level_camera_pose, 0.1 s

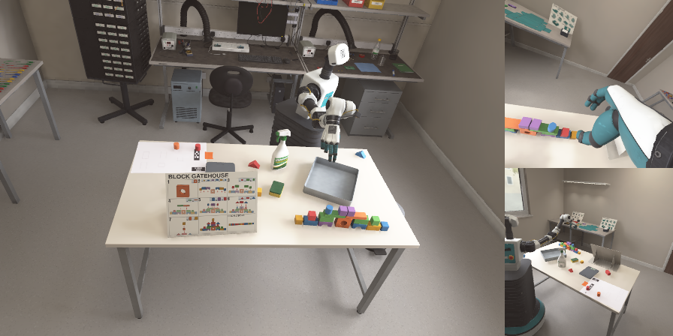R 448 864 1177, 14 98 -15, -29 -10 -95, 51, tips 15 14 125, 24 80 125, 6 80 125, -10 40 66, -21 39 59. Base. Camera 1256, 6 63 77, 100 -10 0
R612716544514598485471490405051t500500500i500500500m500500500r500500500l500500500 B500500500

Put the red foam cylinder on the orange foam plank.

Rm500501500 B465493447
